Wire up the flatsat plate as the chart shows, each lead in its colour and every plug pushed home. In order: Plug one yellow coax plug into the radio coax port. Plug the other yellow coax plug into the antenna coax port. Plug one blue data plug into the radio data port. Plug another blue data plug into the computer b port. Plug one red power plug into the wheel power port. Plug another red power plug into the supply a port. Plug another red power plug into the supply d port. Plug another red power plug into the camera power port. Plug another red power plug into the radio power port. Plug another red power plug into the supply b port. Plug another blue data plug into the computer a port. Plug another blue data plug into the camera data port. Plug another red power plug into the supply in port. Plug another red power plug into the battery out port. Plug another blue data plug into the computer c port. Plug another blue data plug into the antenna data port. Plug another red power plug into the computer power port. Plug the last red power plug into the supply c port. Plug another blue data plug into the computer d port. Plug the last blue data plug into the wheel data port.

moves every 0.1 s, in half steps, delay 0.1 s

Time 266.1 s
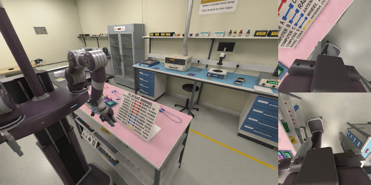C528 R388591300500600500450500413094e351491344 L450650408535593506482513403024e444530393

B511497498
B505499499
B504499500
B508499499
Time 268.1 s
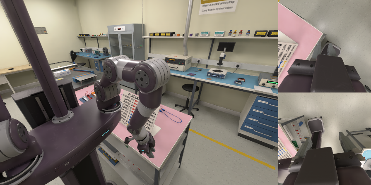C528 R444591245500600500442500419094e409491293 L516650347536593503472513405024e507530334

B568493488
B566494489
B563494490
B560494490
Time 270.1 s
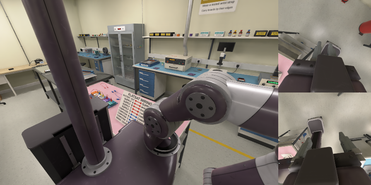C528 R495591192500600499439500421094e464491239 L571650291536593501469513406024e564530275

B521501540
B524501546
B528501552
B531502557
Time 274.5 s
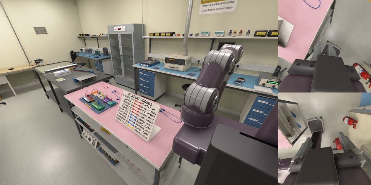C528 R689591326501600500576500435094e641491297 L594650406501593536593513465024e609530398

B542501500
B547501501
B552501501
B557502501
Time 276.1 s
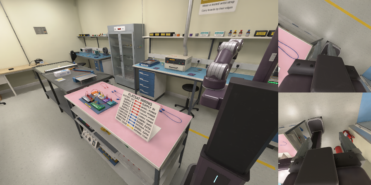C528 R754591407500600500577500436094e704491376 L658650486500593536593513466024e670530476

B552501501
B547501501
B542501501
B536501501
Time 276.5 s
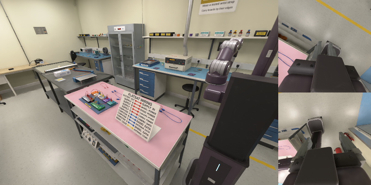C528 R767591424500600500577500436094e718491393 L671650503500593536593513466024e684530494

B530501500
B523501500
B517501500
B510500500
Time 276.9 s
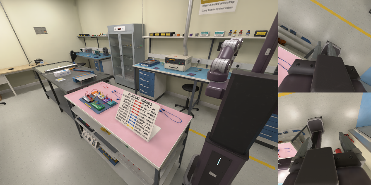C528 R774591434500600500577500436094e726491404 L678650513500593536593513466024e692530504

hold
hold
hold
hold
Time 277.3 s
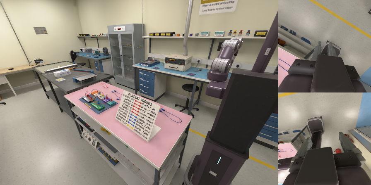C528 R775591435501600500577500436094e727491406 L679650513500593536593513466024e694530506

hold
hold
Re500498500 Le492496491
Re500496500 Le480492480
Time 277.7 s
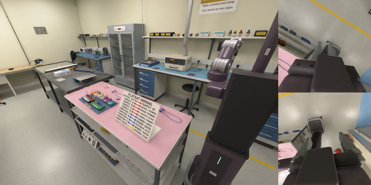C528 R775591435500600500577500436094e728491406 L679650514500593536593513466024e694530506

hold
hold
L497500498
hold
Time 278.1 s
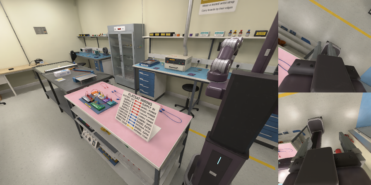C528 R775591435501600500577500436094e728490406 L679650514500593536593513466024e691529504

hold
hold
hold
hold
hold
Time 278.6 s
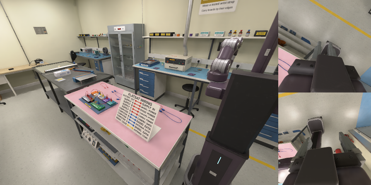C528 R775591435500600500577500436094e728490406 L679650514500593536593513466024e691530504

L498500499
L495500496499500502500
L491500485495504504500
L482498471488510506500
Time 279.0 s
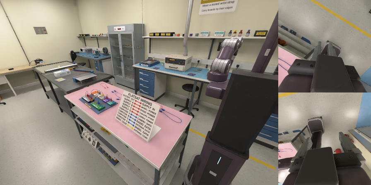C528 R775591435500600500577500436094e728490406 L678650513499594535593514466024e691530504

L466498449477516510500
L453498430468520515500
L447498421465524519500
L498498499500500500500
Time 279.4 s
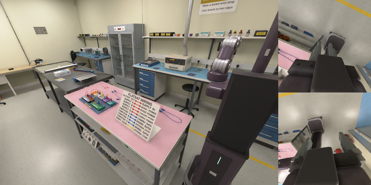C528 R775591435500600500577500436094e728490406 L671650501494598518586514452024e689528505

hold
hold
hold
hold
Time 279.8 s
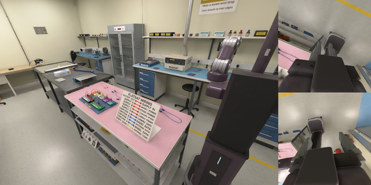C528 R775591435500600500577500436094e728490406 L672650504495598521588514454024e689528505

L497500500500500500527
L491498511500496500500
L485496526500492500500
L476494550500486500500
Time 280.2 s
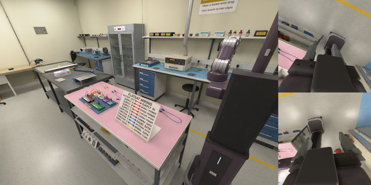C528 R775591435500600500577500436094e728490406 L671650505495598521588514456051e688528506

L466494570500482500500
L459492582500478500500
L457492585502478501500
L459490582502478501500
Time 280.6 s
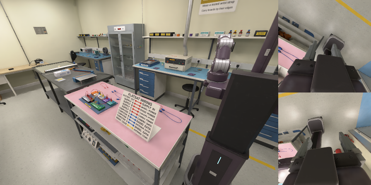C528 R775591435500600500577500436094e728490406 L664649521492598520594514468051e675524516

L463490577502480501500
L472492559502484501500
L482496536502488501500
L491496518
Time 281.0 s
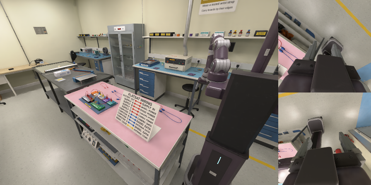C528 R775591435500600500577500436094e728490406 L657647535489598519597514480051e663522522

hold
hold
hold
hold
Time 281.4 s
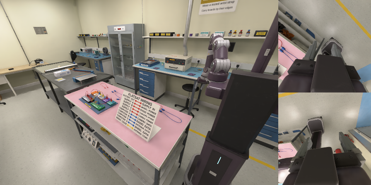C528 R775591435501600500577500436094e728490406 L656647537489598519597515482051e662522522

hold
hold
L500498497
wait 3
B502500503
B505499509
B509499517
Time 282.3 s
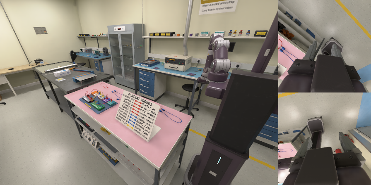C528 R775591435501600500577500437094e728490406 L656647537489598519597515482051e662522522

B514499524
B518499530
B521498537
B524498543
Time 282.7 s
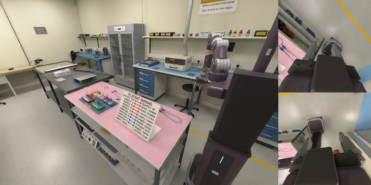C528 R777591446501600500581500442094e733490414 L652647539488597518598515489051e659522525

B528498549
B531499555
L500500500 B534499560
B537498565
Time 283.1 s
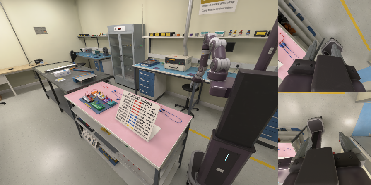C528 R781591469501600500589500454094e740490431 L643647544485597516599515503051e652522531

B539498570
B541498574
B544498577
B546498580
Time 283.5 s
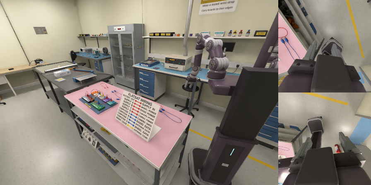C528 R779591503500600500596500473094e747490458 L629647548482598513596515523051e640522537

B546499582
B547499584
B548499585
B549498586
